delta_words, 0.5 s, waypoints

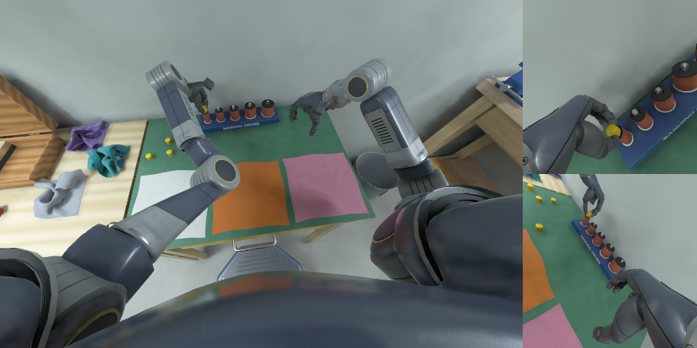R 140 432 431, 0 100 0, -61 0 79, 70, tips 15 4 125, 24 89 125, 6 89 125, -10 40 66, -22 39 59. L -232 479 566, 3 100 5, 0 5 -100, 12, tips 15 -33 124, 24 -61 125, 7 -60 125, -10 -42 56, -22 -41 51. Base. Head -8 61. Camera 1394, 0 87 49, 100 0 0

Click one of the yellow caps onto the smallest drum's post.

R right 0 open 1t500500500i500500500r500500500l500500500 L down 3 near 1 close 12t506465482i496521490m499516491r500500500l501501501 B500500500
